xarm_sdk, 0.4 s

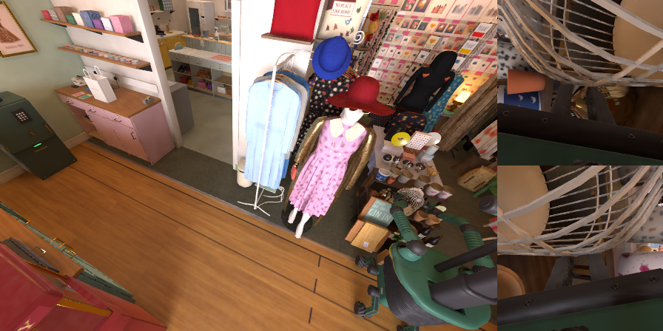R 854 -150 143, 87 14 -48, 47 8 88, 22. L 840 110 145, 88 -4 -47, -47 3 -88, 22. Base. Camera -933 1144 1675, 66 26 -70, 42 -91 5
right.set_servo_cartesian([853.9, -149.9, 142.6, 118.8, 0.2, 99.1])
right.set_gripper_position(173)
left.set_servo_cartesian([840.0, 110.5, 144.8, -118.2, 0.3, -92.6])
left.set_gripper_position(170)
base.move(0.0, 0.0, 0.0)

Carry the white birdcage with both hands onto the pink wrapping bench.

right.set_servo_cartesian([855.2, -149.9, 142.8, 118.0, 0.2, 98.0])
left.set_servo_cartesian([840.9, 110.6, 143.8, -118.0, 0.2, -92.2])
base.move(0.0, -0.1, 0.0)
